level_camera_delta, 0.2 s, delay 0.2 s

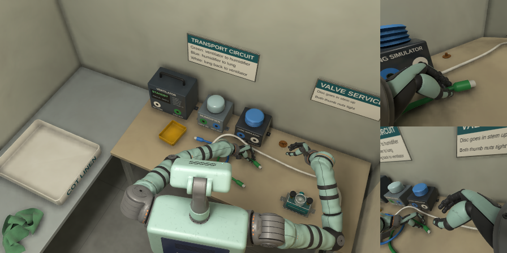R 399 1318 854, -70 66 29, 51 17 84, 23, tips 13 22 104, 20 57 106, 5 57 105. L 272 1553 960, 50 81 -32, -62 8 -78, 6, tips 13 -27 106, 21 -44 106, 5 -47 106. Base. Camera 1569, -2 80 60, 100 3 0

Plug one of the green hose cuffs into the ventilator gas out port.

R500500501t500500500i500500500m500500500 L488448495500500501494t502481494i497508497m499510496 B500500500
